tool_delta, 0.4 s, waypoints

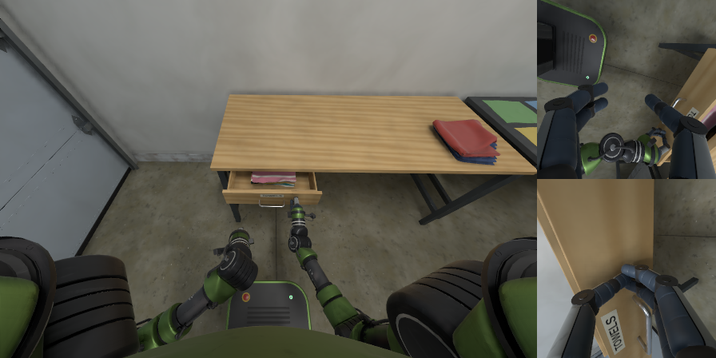R 133 822 446, -1 50 87, -3 87 -50, 0, tips 0 -2 143, 12 2 146, -12 2 146. L -89 697 184, 0 98 18, -21 -17 96, 51, tips 0 35 146, 12 -33 147, -12 -33 147. Base. Head 0 54. Camera 1534, 0 81 58, 100 0 0

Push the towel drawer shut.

R499469555500500500500t500500500i500497499m500497499 L500500500500500500499t500500500i500500500m500500500 B500500500 E499500
